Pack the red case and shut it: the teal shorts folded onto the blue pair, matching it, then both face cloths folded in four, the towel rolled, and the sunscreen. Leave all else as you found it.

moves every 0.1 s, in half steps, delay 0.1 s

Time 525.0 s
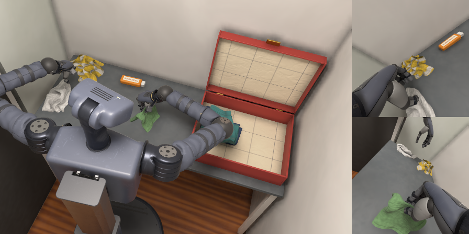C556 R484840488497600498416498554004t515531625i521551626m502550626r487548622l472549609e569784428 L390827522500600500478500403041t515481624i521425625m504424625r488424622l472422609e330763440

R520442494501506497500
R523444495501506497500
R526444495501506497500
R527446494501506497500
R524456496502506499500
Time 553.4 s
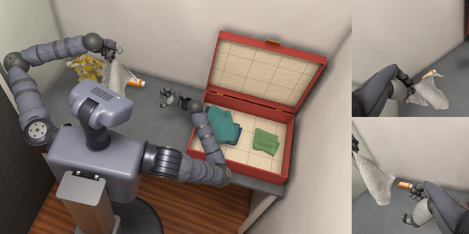C556 R505819486424564504505500600047t515516624i521578625m504578625r488578621l473580610e570815389 L451776510499600500471500404000t514460625i520448626m504446626r487453622l473451610e367746472

L521490498e515488505
L504496499
hold
hold
hold
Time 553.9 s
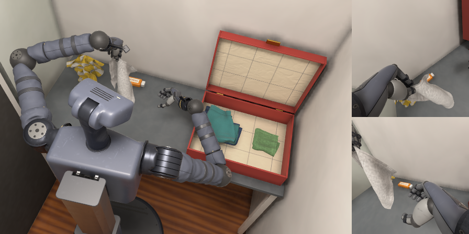C556 R505819486424564504505500600047t515516624i521578625m504578625r488578621l473580610e570815389 L455774510500600501470501405000t514460625i520448626m504446626r487453622l473451610e369745473

hold
hold
hold
hold
hold
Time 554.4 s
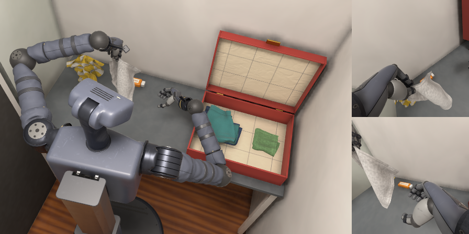C556 R505819486424564504505500600047t515516624i521578625m504578625r488578621l473580610e570815389 L455774510500600501470501405000t514460625i520448626m504446626r487453622l473451610e369745473

hold
hold
hold
hold
hold
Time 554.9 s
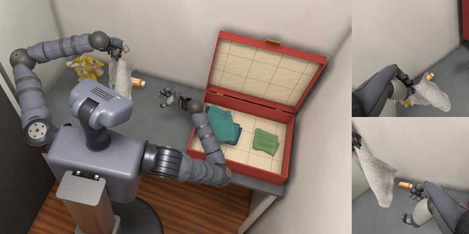C556 R505819486424564504505500600047t515516624i521578625m504578625r488578621l473580610e570815389 L455774510500600501470501405000t514460625i520448626m504446626r487453622l473451610e369745473

hold
hold
hold
hold
hold
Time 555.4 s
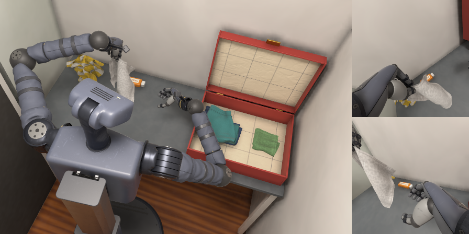C556 R505819486424564504505500600047t515516624i521578625m504578625r488578621l473580610e570815389 L455774510500600501470501405000t514460625i520448626m504446626r487453622l473451610e369745473

hold
hold
hold
hold
hold
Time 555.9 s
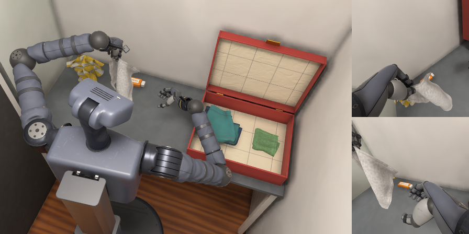C556 R505819486424564504505500600047t515516624i521578625m504578625r488578621l473580610e570815389 L455774510500600501470501405000t514460625i520448626m504446626r487453622l473451610e369745473

hold
hold
hold
hold
hold
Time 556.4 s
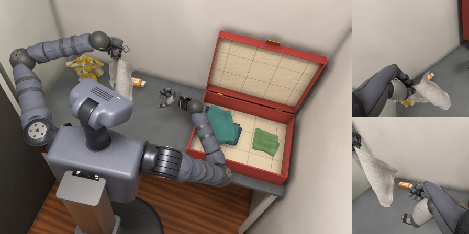C556 R505819486424564504505500600047t515516624i521578625m504578625r488578621l473580610e570815389 L455774510500600501470501405000t514460625i520448626m504446626r487453622l473451610e369745473

hold
hold
hold
hold
hold
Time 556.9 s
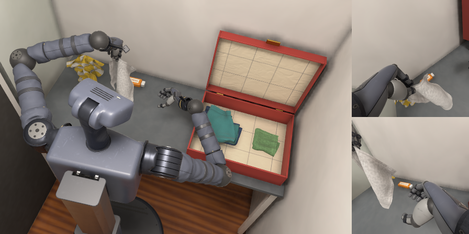C556 R505819486424564504505500600047t515516624i521578625m504578625r488578621l473580610e570815389 L455774510500600501470501405000t514460625i520448626m504446626r487453622l473451610e369745473

hold
hold
hold
hold
hold
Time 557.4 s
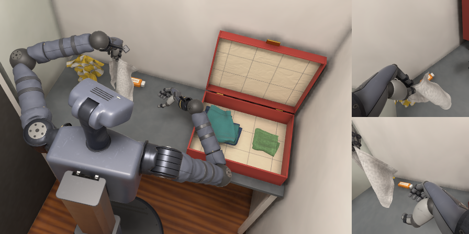C556 R505819486424564504505500600047t515516624i521578625m504578625r488578621l473580610e570815389 L455774510500600501470501405000t514460625i520448626m504446626r487453622l473451610e369745473

hold
hold
hold
hold
hold
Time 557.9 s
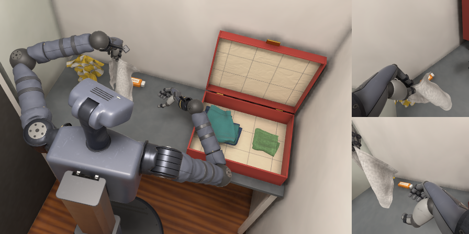C556 R505819486424564504505500600047t515516624i521578625m504578625r488578621l473580610e570815389 L455774510500600501470501405000t514460625i520448626m504446626r487453622l473451610e369745473

hold
hold
hold
hold
hold
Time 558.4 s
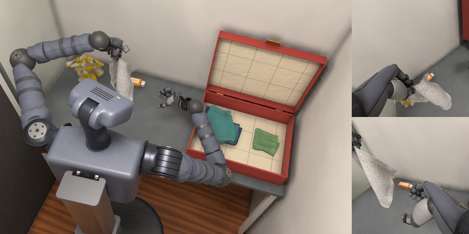C556 R505819486424564504505500600047t515516624i521578625m504578625r488578621l473580610e570815389 L455774510500600501470501405000t514460625i520448626m504446626r487453622l473451610e369745473

hold
hold
hold
hold
hold
hold
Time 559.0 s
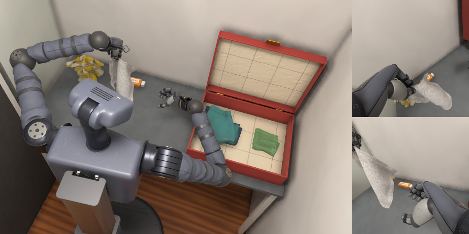C556 R505819486424564504505500600047t515516624i521578625m504578625r488578621l473580610e570815389 L455774510500600501470501405000t514460625i520448626m504446626r487453622l473451610e369745473

hold
hold
hold
hold
hold
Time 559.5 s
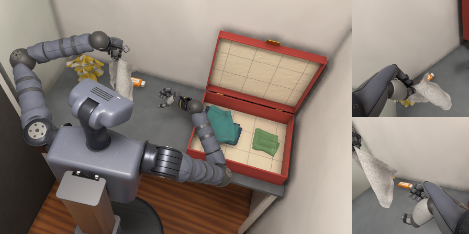C556 R505819486424564504505500600047t515516624i521578625m504578625r488578621l473580610e570815389 L455774510500600501470501405000t514460625i520448626m504446626r487453622l473451610e369745473

hold
hold
hold
R494496513501498504500
R488494529499496510500
R483490547499496513500
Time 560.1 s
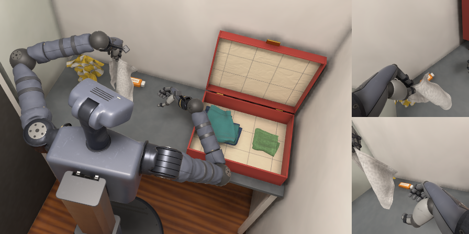C556 R504818489421562503504500600047t515516624i521578625m504578625r488578621l473580610e568816392 L455774510500600501470501405000t514460625i520448626m504446626r487453622l473451610e369745473

R478488558499496517500
R475486564500494519500
R475486564500494519500
R474486563500496519500
R474486563500496519500
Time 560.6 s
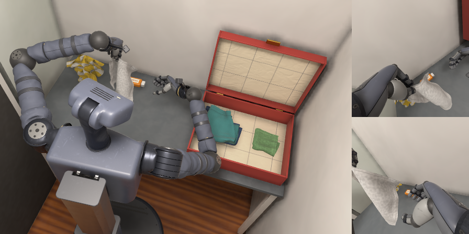C556 R497814506412547498498500600047t515516624i521578625m504578625r488578621l473580610e558818408 L455774510500600501470501405000t514460625i520448626m504446626r487453622l473451610e369745473

R475486564499496517500
R475486564499496517500
R474486563500496519500
R475486560500496519500
R480488549500496514500
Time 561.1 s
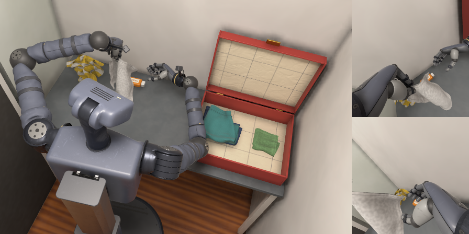C556 R489810523405531494493500600047t515516624i521578625m504578625r488578621l473580610e545815425 L455774510500600501470501405000t514460625i520448626m504446626r487453622l473451610e369745473

R485492536499498510500
R493496519499500506500
hold
hold
hold
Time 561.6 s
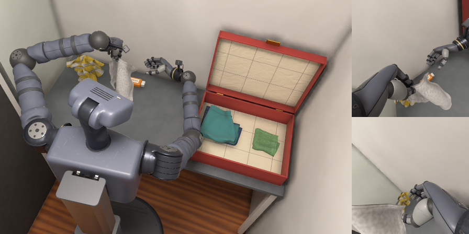C556 R487808528404526492492500600047t515516624i521578625m504578625r488578621l473580610e541813429 L455774510500600501470501405000t514460625i520448626m504446626r487453622l473451610e369745473

hold
hold
hold
hold
hold
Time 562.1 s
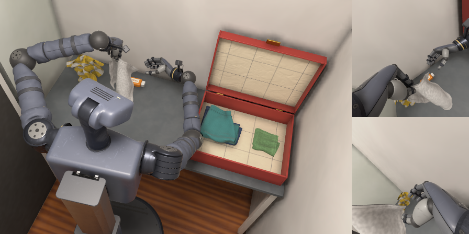C556 R487809528404526492492500600047t515516624i521578625m504578625r488578621l473580610e541813429 L455774510500600501470501405000t514460625i520448626m504446626r487453622l473451610e369745473

hold
hold
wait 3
R493502500500498500500
R483506504500496500500
R473508503500494500500
